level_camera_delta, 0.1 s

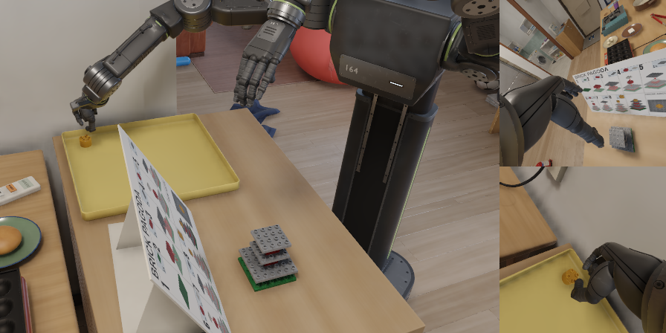R -383 764 1189, 1 100 0, -70 1 71, 11, tips 15 23 91, 14 56 92, 5 36 62, -8 34 56, -18 33 50. L 42 416 812, 0 100 0, 57 0 82, 81, tips 13 10 103, 18 -89 104, 3 -90 105, -11 -90 102, -24 -88 86. Base. Camera 828, 4 58 81, 100 -8 0

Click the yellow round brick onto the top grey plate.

R492513506500505501500t500500500i500500500m500500500r500500500l500500500 L500500500500500500500 B500500500
